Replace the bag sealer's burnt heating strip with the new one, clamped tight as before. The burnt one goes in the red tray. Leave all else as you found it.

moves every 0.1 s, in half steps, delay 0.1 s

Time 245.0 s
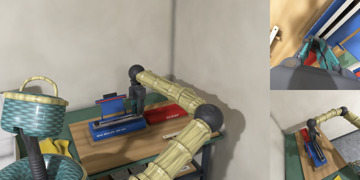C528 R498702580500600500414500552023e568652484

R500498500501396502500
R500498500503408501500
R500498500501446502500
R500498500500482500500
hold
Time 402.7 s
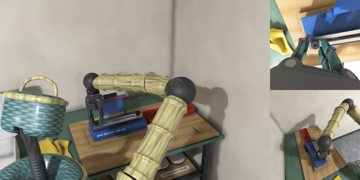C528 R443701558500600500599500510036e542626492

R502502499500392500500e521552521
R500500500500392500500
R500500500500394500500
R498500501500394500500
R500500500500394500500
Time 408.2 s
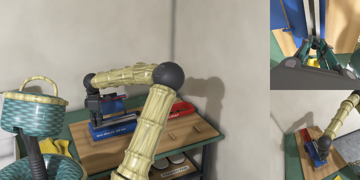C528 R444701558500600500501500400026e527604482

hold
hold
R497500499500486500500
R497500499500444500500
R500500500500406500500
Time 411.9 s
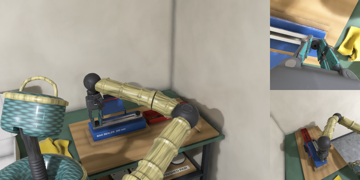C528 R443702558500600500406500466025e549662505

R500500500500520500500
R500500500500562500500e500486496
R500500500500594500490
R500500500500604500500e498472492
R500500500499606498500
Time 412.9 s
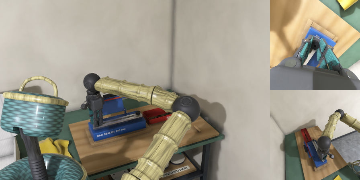C528 R444702558500600500460500592024e548648500

R500498500499606498500e492464488
R500498500497606499500
R500498500498606501500
R500498500500606500500
R500498500499606498500e487460486
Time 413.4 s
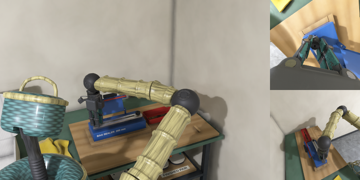C528 R444702558500600500555500583024e546637496

R499498498497606499500
R499498498498606501500
R499498498500608500500
R499498498500608500500
R499498498498610501500
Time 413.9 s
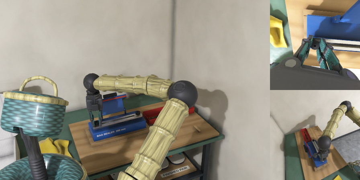C528 R444702558500600500600500498024e541625491

R499498498498612501500e473452479
R497498499497612499500
R497498499497612499500
R497498499499612498500
R497498499499610498500e458446475
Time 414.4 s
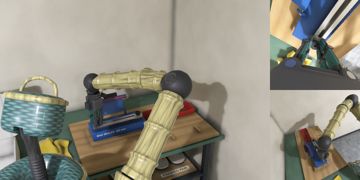C528 R444702558500600500548500412024e532611485

R499498498499582498500
R499498498499538498500
hold
hold
R497498499500498500512
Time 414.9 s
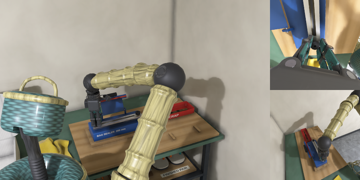C528 R444702558500600500501500400024e528605482

hold
hold
hold
R500500500500490500500
R500500500500450500500
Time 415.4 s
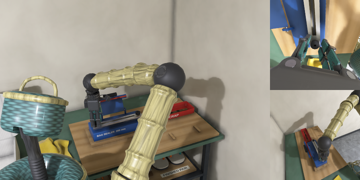C528 R444701558500600500503500400036e528606483

R500500500500408500500
R503502501500390500500
R501500502500388500500
R500500500500388500500
R500502500500390500500
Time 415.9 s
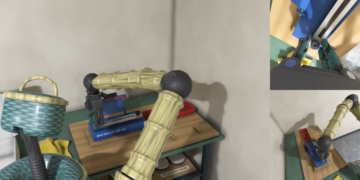C528 R444701558500600500579500439036e538619489

R500502500500392500500e528554522
R497500499502394499500
R497500499502394499500
R500500500500394500500
R500500500500394500500
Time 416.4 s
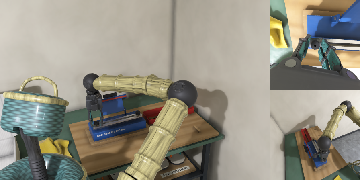C528 R443702558500600500594499535036e544632495

R500500500500392500500e516550519
R499500498500392500500
R500502500500394500500
R500502500500394500500
R498500501500394500500
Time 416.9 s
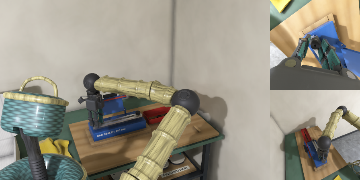C528 R444702558500600500521500598036e547644499

R500500500500394500500
R500500500500394500500e507542515
R500500500502394499500
R498502501502394499500
R497500499500392500500
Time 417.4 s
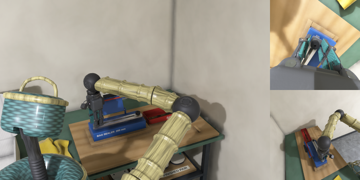C528 R444702558500600500429500570036e549654502

R500500500500394500500e501536513
R500500500500396500500
R500500500500396500500
R497500499502406499500
R500500500502446499500
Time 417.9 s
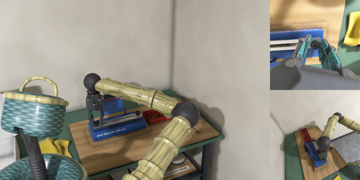C528 R444702558500600500402500479036e549662505

R500500500500482500500
hold
hold
R499500498500502500464
hold
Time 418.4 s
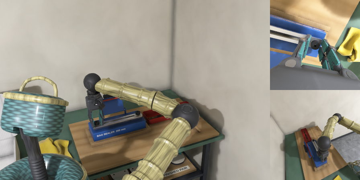C528 R444702558500600500407500464035e549662505

R500500500
hold
R500500500500510500500
R500500500500548500500e499492498
R500500500499586498500
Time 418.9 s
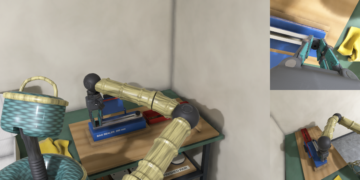C528 R443702558500600500404500472023e549662505

R500500500497602499500
R500500500498606501500e498474492
R500500500500606500500
R500500500500606500500
R500500500498606501500
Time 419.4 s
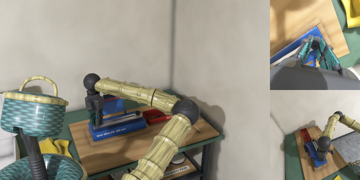C528 R443702558500600500422500563023e549653502

R500500500498606501500e495468489
R500500500497606499500
R500500500497606499500
R500500500499606498500e492464488
R500500500499604498500
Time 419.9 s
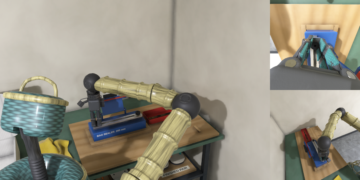C528 R444702558500600500511500599023e547643499

R500500500498604501500
R500500500498606501500
R500500500497606499500
R500500500497608499500e484458485
R500500500500606500500
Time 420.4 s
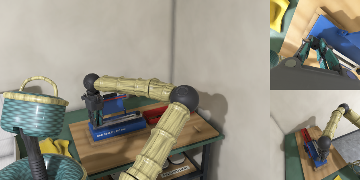C528 R444702558500600500589500546023e544632495

R500500500500610500500
R500500500500612500500
R500500500500612500500e476454480
R500500500498610501500
R500500500498610501500
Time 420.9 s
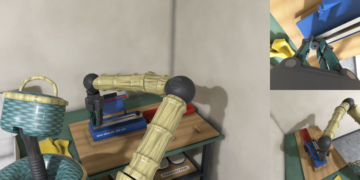C528 R444702558500600500585500447023e538619489

R498500501499600498500
R497500499499572498500
R498500501499550498500
R500500500500540500500
R500500500500538500500
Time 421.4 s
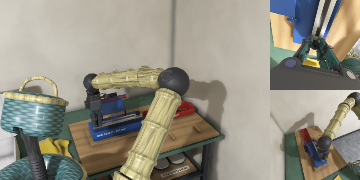C528 R444702558500600500529500404023e532610484

R500500500500538500500
R498500501500532500500e489488494
R498500501499518498500
hold
hold
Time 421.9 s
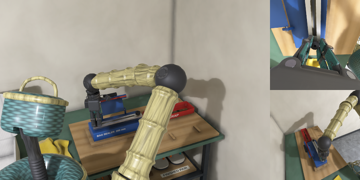C528 R444702558500600500505500400023e529607483

R498500501500502500521
hold
hold
hold
R501490497
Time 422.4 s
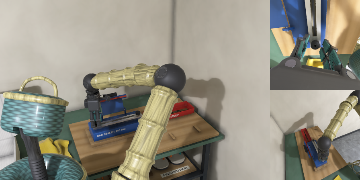C528 R444702558500600500504500400044e529607483

R499472498
R499448498505500502514
R502428495514498502500
R505420482523496503516
R507430462528492503500
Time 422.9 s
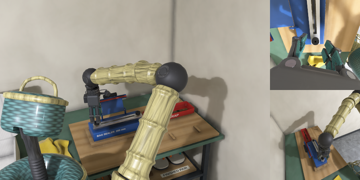C528 R444689557499600507505507400061e531600474

R510444449532488503515
R513458441532486503500e549474411
R515464436531486501514e549482411
R515468436530486499500
R513468437529486500512
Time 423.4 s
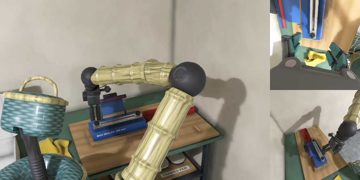C528 R447676543495593536516537408097e544593449

R511468438527486501500
R510472445524486500506
R509478458520490500500
R506486475512494501500
R502496490504498500500
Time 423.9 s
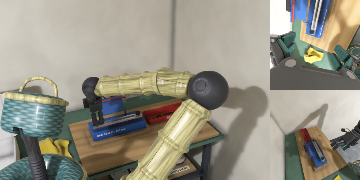C528 R450669528489582556525556421112e553593430

hold
hold
hold
hold
hold
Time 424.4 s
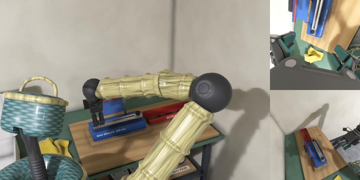C528 R450669528489582556526557422112e552593430

hold
hold
hold
hold
hold
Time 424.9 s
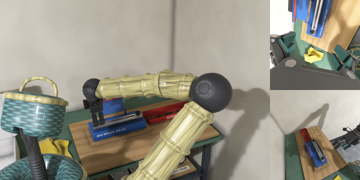C528 R450669528489582556526557422112e552593430

hold
hold
hold
hold
hold
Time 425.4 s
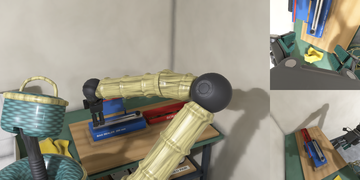C528 R450669528489582556526557422112e552593430

done
